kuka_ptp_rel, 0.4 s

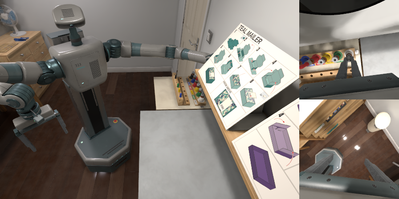R joints -25 120 31 127 -66 76 -131, 436 -372 235, 0 0 -100, 0 -100 0, 128. L joints 74 58 -60 67 75 -102 54, 656 587 112, 0 0 -100, 75 -66 0, 14. Torso joints 648. Base. Camera 1061 -334 856, -55 51 -66, 68 73 0

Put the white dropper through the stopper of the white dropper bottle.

R: PTP_REL {A1 -0.07, A2 0.07, A3 0.02, A4 -0.06, A5 0.02, A6 -0.03, A7 -0.02}
L: PTP_REL {A1 -0.19, A2 -0.08, A3 0.00, A4 -0.19, A5 -0.07, A6 0.21, A7 -0.12}
L: GRIP(11.9)
